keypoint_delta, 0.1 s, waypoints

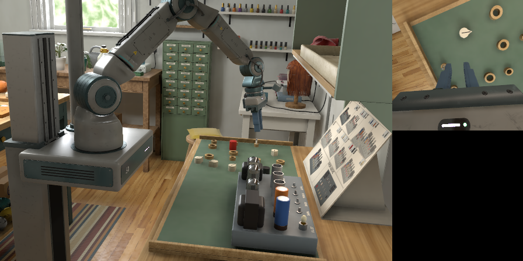R 245 398 1455, 17 98 -8, -40 0 -92, 24. Base. Camera 496, 1 28 96, 100 -4 0

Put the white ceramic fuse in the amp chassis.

R494511530517495493517495493 B500500500
